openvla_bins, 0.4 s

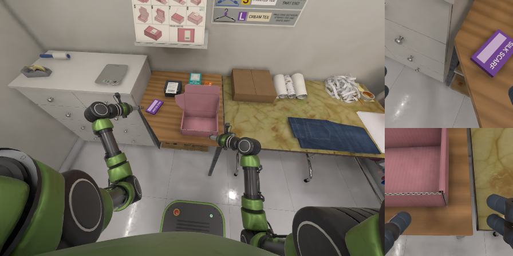R 160 41 809, 0 -15 99, 100 1 0, 80, tips 0 -49 145, 12 47 147, -12 48 147. L -363 -103 823, -17 -10 98, 96 -22 14, 126, tips 0 73 146, 12 -72 147, -12 -72 146. Base. Camera 1542, 0 -55 -84

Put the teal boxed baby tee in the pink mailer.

129 128 128 128 128 128 163 128 128 128 128 128 128 128 128 128 129 128 128 128 128 128 255 128 128 128 128 128 128 128 128 128 126 147 118
